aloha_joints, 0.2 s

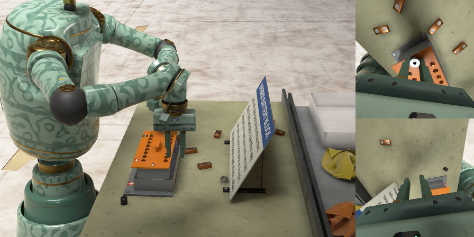R joints 91 67 -81 112 123 -111 -12, 460 -336 213, 0 1 -100, -100 -4 0, 26. L joints 73 27 -85 120 103 -115 -3, 369 68 106, 0 -2 -100, 74 -67 1, 24. Torso joints 260. Base. Camera 616 -1701 875, -10 92 -38, 99 10 -2
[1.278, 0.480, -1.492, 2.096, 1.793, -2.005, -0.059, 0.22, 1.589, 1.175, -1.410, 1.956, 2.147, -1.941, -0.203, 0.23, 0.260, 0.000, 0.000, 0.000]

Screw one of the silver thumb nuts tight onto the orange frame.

[1.292, 0.480, -1.507, 2.088, 1.792, -1.986, 0.090, 0.15, 1.589, 1.174, -1.411, 1.954, 2.147, -1.942, -0.203, 0.23, 0.260, 0.000, 0.000, 0.000]
